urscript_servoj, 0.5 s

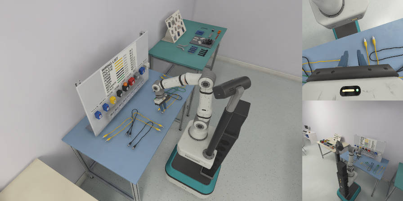R joints -5 1 122 5 75 -164, 367 49 138, -31 6 -95, 21 98 -1, 27. Torso joints 349. Base. Camera -20 948 1254, 34 -60 -72, -87 -49 0
servoj([-0.0952, 0.0200, 2.1217, 0.0918, 1.3107, -2.8670])
rq_move(192)
set_torso([0.349])
set_base([0.000, 0.000, 0.0000])

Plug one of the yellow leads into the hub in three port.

servoj([-0.3183, 0.1104, 2.1617, 0.1180, 1.1996, -2.8757])
set_base([0.000, 0.000, -0.0002])
